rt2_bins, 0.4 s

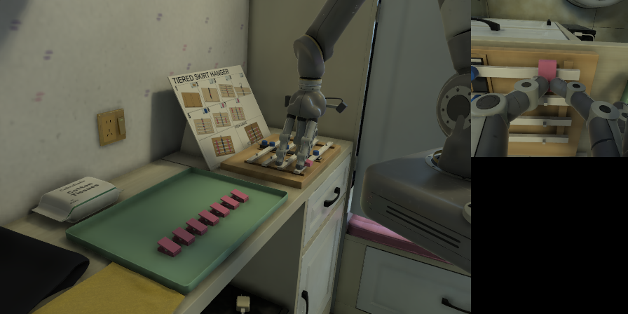R 507 -24 81, -1 0 -100, -47 88 1, 0, tips 0 -13 177, 30 109 170, 0 10 179, -30 99 175. Base. Camera -228 649 418, 80 -49 -34, -51 -86 2

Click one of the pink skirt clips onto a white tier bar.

0 128 128 125 128 128 128 254 128 128 128 128 128 128 128 128 128 128 128 128 128 128 128
